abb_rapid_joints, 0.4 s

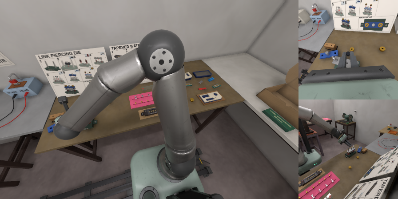R joints -11 24 66 123 -100 52 -56, 355 445 137, 72 37 -59, 38 -92 -11, 12. Torso joints 381. Base. Camera 6 133 585, 60 -14 -79, -23 -97 0
MoveAbsJ [-11.0,23.5,65.6,123.4,-100.3,51.6,-56.1], vmax, fine, tool0;
g_MoveTo 11.6;
Set_torso [380.8];
Set_base [0.0,0.0,0.0];

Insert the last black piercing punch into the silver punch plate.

MoveAbsJ [-17.0,28.1,63.3,123.8,-104.3,57.4,-58.7], vmax, fine, tool0;
g_MoveTo 0.4;
Set_torso [380.0];
Set_base [0.0,0.1,0.0];
